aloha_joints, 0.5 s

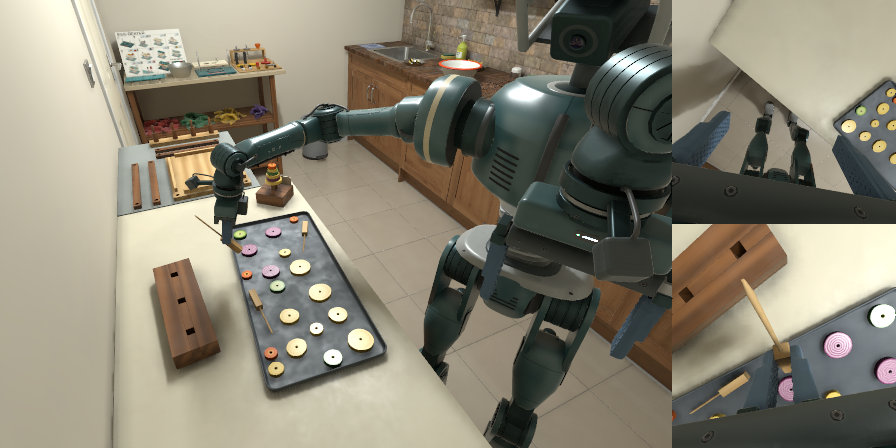R joints -18 75 19 90 -111 83 43, 367 -602 123, 12 -13 -98, -74 -68 0, 15. L joints 122 21 -100 80 -61 97 -122, 474 81 403, 0 0 -100, 0 -100 0, 110. Torso joints 494. Base. Camera 807 68 690, -65 -49 -57, -60 80 0
[2.133, 0.373, -1.749, 1.400, -1.063, 1.695, -2.127, 1.00, -0.308, 1.302, 0.325, 1.566, -1.943, 1.447, 0.743, 0.13, 0.494, 0.000, 0.000, 0.000]

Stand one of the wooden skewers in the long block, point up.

[2.133, 0.373, -1.749, 1.400, -1.063, 1.696, -2.128, 1.00, -0.326, 1.247, 0.352, 1.568, -2.139, 1.151, 0.571, 0.00, 0.495, 0.000, 0.000, 0.000]
